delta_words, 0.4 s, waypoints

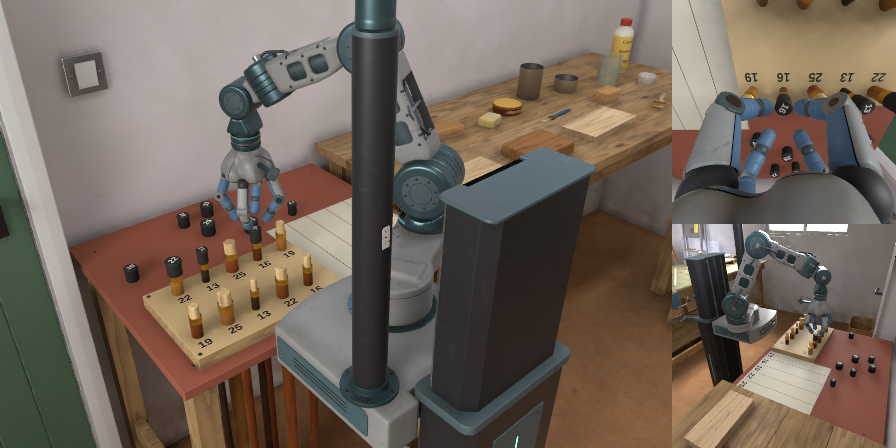R -191 689 1193, -2 100 0, -99 -2 11, 45, tips 0 -32 157, 31 0 157, 0 32 157, -31 0 157. Base. Camera 827, -1 51 86, 100 2 0

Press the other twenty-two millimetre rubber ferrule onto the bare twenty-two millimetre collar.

R left 49 up 14 away 77 tipright 1 open 3t500498500i503500500m500501501r496500500 B500500500
